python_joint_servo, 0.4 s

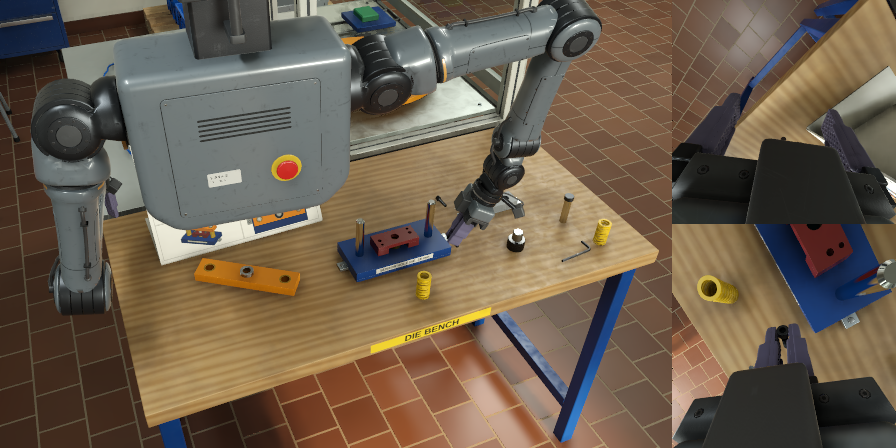R joints 14 103 -89 111 -8 16 17, 133 -486 98, 11 39 -91, 97 -25 0, 12. L joints -6 10 -3 115 29 -110 16, 379 300 132, 0 0 -100, 63 -77 0, 94. Torso joints 601. Base. Camera -938 119 1144, 73 -22 -64, -29 -96 0
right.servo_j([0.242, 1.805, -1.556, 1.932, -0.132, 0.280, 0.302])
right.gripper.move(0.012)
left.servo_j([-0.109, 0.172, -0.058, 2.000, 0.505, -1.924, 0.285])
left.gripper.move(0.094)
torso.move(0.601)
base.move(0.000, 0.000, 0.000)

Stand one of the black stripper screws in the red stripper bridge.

right.servo_j([0.256, 1.770, -1.701, 1.910, 0.175, 0.419, 0.508])
right.gripper.move(0.000)
